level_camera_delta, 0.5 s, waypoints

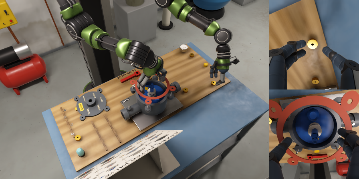R 47 722 582, 0 100 0, -86 0 -51, 99, tips 0 -58 146, 12 58 147, -12 58 147. L 393 842 701, 0 100 -1, 11 -1 -99, 36, tips 0 27 146, 12 -26 146, -12 -25 146. Base. Camera 903, -4 79 61, 100 5 0

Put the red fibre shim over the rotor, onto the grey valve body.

R500520501500500499527t500484496i500511497m500512497 L500500500500499499501t500500500i500500500m500500500 B500500500
